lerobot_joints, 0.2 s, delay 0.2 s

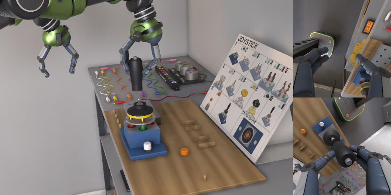R joints -35 46 46 -20 -83 -116, 604 147 249, -27 14 -95, -84 45 30, 33, tips 0 -25 145, 12 25 146, -12 25 146. L joints 29 -14 121 12 -73 161, 382 370 202, -7 -2 -100, 98 17 -7, 68, tips 0 43 145, 12 -42 146, -12 -42 147. Torso joints 836. Base. Camera 389 -939 601, 20 91 -37, 97 -24 -6
{"right_j1.pos": -35.0, "right_j2.pos": 46.1, "right_j3.pos": 46.5, "right_j4.pos": -19.9, "right_j5.pos": -82.6, "right_j6.pos": -116.3, "right_grip.pos": 26, "right_thumb_x.pos": 0.0, "right_thumb_y.pos": -25.1, "right_thumb_z.pos": 144.9, "right_index_x.pos": 11.5, "right_index_y.pos": 24.8, "right_index_z.pos": 146.4, "right_middle_x.pos": -11.5, "right_middle_y.pos": 24.5, "right_middle_z.pos": 146.4, "left_j1.pos": 29.4, "left_j2.pos": -14.1, "left_j3.pos": 121.1, "left_j4.pos": 12.0, "left_j5.pos": -72.9, "left_j6.pos": 160.6, "left_grip.pos": 54, "left_thumb_x.pos": 0.0, "left_thumb_y.pos": 43.1, "left_thumb_z.pos": 145.1, "left_index_x.pos": 11.5, "left_index_y.pos": -42.0, "left_index_z.pos": 146.5, "left_middle_x.pos": -11.5, "left_middle_y.pos": -41.6, "left_middle_z.pos": 146.5, "t1.pos": 836.1, "forward.pos": 0.0, "left.pos": 0.0, "turn_left.pos": 0.0}

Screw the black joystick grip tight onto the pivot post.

{"right_j1.pos": -35.0, "right_j2.pos": 46.0, "right_j3.pos": 46.6, "right_j4.pos": -20.0, "right_j5.pos": -82.5, "right_j6.pos": -116.2, "right_grip.pos": 14, "right_thumb_x.pos": 0.0, "right_thumb_y.pos": -12.5, "right_thumb_z.pos": 141.1, "right_index_x.pos": 11.5, "right_index_y.pos": 14.3, "right_index_z.pos": 143.8, "right_middle_x.pos": -11.5, "right_middle_y.pos": 14.0, "right_middle_z.pos": 143.7, "left_j1.pos": 29.6, "left_j2.pos": -14.3, "left_j3.pos": 121.5, "left_j4.pos": 12.1, "left_j5.pos": -73.0, "left_j6.pos": 160.4, "left_grip.pos": 54, "left_thumb_x.pos": 0.0, "left_thumb_y.pos": 43.6, "left_thumb_z.pos": 145.1, "left_index_x.pos": 11.5, "left_index_y.pos": -42.3, "left_index_z.pos": 146.5, "left_middle_x.pos": -11.5, "left_middle_y.pos": -42.4, "left_middle_z.pos": 146.5, "t1.pos": 836.1, "forward.pos": 0.6, "left.pos": 0.1, "turn_left.pos": 0.0}
